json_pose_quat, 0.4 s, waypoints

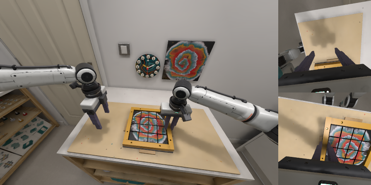R 446 -166 899, 0 0 -100, 11 99 0, 21. L 457 189 962, 0 0 -100, 99 -10 0, 90. Base. Head 0 38. Camera 156 0 1369, 79 0 -61, 0 -100 0
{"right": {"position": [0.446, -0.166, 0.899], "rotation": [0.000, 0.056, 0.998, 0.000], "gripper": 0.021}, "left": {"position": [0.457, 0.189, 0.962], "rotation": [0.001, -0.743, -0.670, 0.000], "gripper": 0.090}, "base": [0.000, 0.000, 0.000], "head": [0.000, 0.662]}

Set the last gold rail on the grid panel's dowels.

{"right": {"position": [0.446, -0.166, 0.895], "rotation": [0.000, 0.060, 0.998, 0.000], "gripper": 0.036}, "head": [-0.002, 0.662]}
